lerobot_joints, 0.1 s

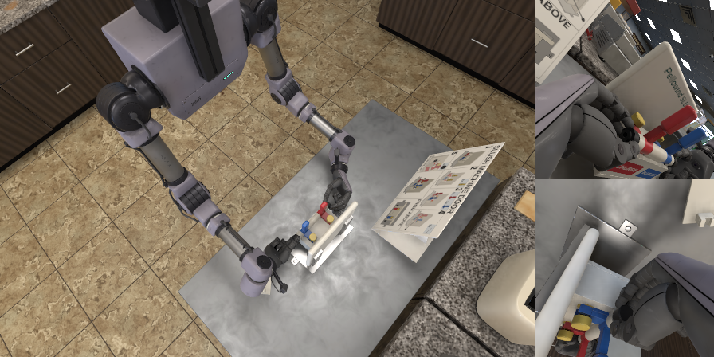R joints 18 3 75 57 -100 104, 483 -91 960, 1 100 0, -23 0 -97, 17, tips 15 31 124, 22 62 125, 5 64 125, -12 43 56, -28 40 51. L joints 3 9 75 106 -56 -13, 480 90 961, 1 -100 -1, -100 -1 2, 16, tips 16 -32 124, 22 -63 125, 5 -63 125, -12 -43 56, -28 -40 50. Torso joints 620. Base. Camera 640 -281 2010, -34 25 -91, 71 70 -7
{"right_j1.pos": 18.4, "right_j2.pos": 3.3, "right_j3.pos": 75.3, "right_j4.pos": 57.5, "right_j5.pos": -100.4, "right_j6.pos": 103.5, "right_grip.pos": 18, "right_thumb_x.pos": 15.2, "right_thumb_y.pos": 30.7, "right_thumb_z.pos": 124.4, "right_index_x.pos": 21.8, "right_index_y.pos": 61.6, "right_index_z.pos": 124.7, "right_middle_x.pos": 5.0, "right_middle_y.pos": 63.9, "right_middle_z.pos": 125.1, "right_ring_x.pos": -11.8, "right_ring_y.pos": 42.6, "right_ring_z.pos": 55.7, "right_little_x.pos": -27.8, "right_little_y.pos": 40.2, "right_little_z.pos": 50.7, "left_j1.pos": 3.4, "left_j2.pos": 8.7, "left_j3.pos": 74.6, "left_j4.pos": 105.8, "left_j5.pos": -55.5, "left_j6.pos": -13.2, "left_grip.pos": 17, "left_thumb_x.pos": 15.7, "left_thumb_y.pos": -31.7, "left_thumb_z.pos": 124.0, "left_index_x.pos": 21.9, "left_index_y.pos": -63.5, "left_index_z.pos": 124.6, "left_middle_x.pos": 5.0, "left_middle_y.pos": -62.9, "left_middle_z.pos": 124.8, "left_ring_x.pos": -11.8, "left_ring_y.pos": -43.1, "left_ring_z.pos": 55.7, "left_little_x.pos": -27.8, "left_little_y.pos": -40.3, "left_little_z.pos": 50.4, "t1.pos": 619.5, "forward.pos": 0.0, "left.pos": 0.0, "turn_left.pos": 0.0}

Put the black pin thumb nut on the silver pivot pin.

{"right_j1.pos": 24.4, "right_j2.pos": 3.2, "right_j3.pos": 65.4, "right_j4.pos": 59.3, "right_j5.pos": -107.9, "right_j6.pos": 112.9, "right_grip.pos": 3, "right_thumb_x.pos": 15.3, "right_thumb_y.pos": 38.2, "right_thumb_z.pos": 122.4, "right_index_x.pos": 21.8, "right_index_y.pos": 59.1, "right_index_z.pos": 124.2, "right_middle_x.pos": 5.0, "right_middle_y.pos": 59.9, "right_middle_z.pos": 123.6, "right_ring_x.pos": -11.6, "right_ring_y.pos": 42.6, "right_ring_z.pos": 55.6, "right_little_x.pos": -27.5, "right_little_y.pos": 40.2, "right_little_z.pos": 50.6, "left_j1.pos": 8.3, "left_j2.pos": 9.5, "left_j3.pos": 61.0, "left_j4.pos": 121.4, "left_j5.pos": -64.0, "left_j6.pos": -40.0, "left_grip.pos": 2, "left_thumb_x.pos": 16.2, "left_thumb_y.pos": -38.2, "left_thumb_z.pos": 122.0, "left_index_x.pos": 21.9, "left_index_y.pos": -60.0, "left_index_z.pos": 124.1, "left_middle_x.pos": 5.0, "left_middle_y.pos": -58.9, "left_middle_z.pos": 122.8, "left_ring_x.pos": -11.6, "left_ring_y.pos": -43.2, "left_ring_z.pos": 55.7, "left_little_x.pos": -27.4, "left_little_y.pos": -39.8, "left_little_z.pos": 50.8, "t1.pos": 619.6, "forward.pos": -0.1, "left.pos": 0.1, "turn_left.pos": 0.0}
